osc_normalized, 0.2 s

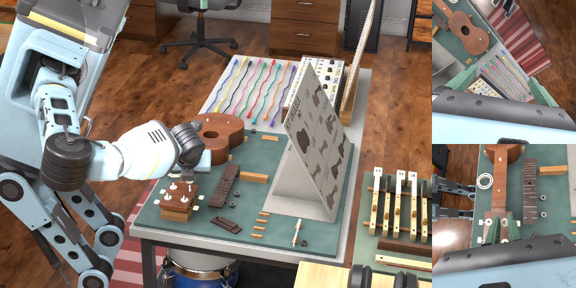R 380 -253 908, -1 58 -82, 100 2 0, 16. L 366 282 1210, 0 0 -100, -42 91 0, 110. Base. Camera 494 -1782 1878, -3 87 -49, 100 4 1

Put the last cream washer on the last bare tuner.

[-0.003, -0.001, -0.044, 0.000, 0.000, 0.000, 1.00, 0.000, 0.000, 0.000, 0.000, 0.000, 0.000, -1.00, 0.000, 0.000, 0.000]
